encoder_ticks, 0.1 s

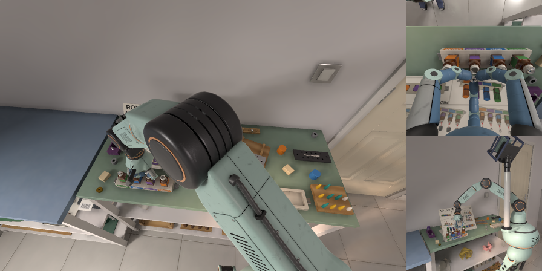R joints -54 49 82 -5 47 -3, 342 476 906, 0 -1 -100, 50 87 -1, 10, tips 0 -14 133, 11 6 132, -11 6 133. Torso joints 316. Base. Camera 44 218 1562, 62 7 -78, 11 -99 0
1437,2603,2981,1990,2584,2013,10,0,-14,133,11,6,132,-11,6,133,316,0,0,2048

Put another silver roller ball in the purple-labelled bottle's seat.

1437,2607,2982,1990,2578,2013,0,0,-12,131,10,6,132,-8,3,130,316,0,0,2048
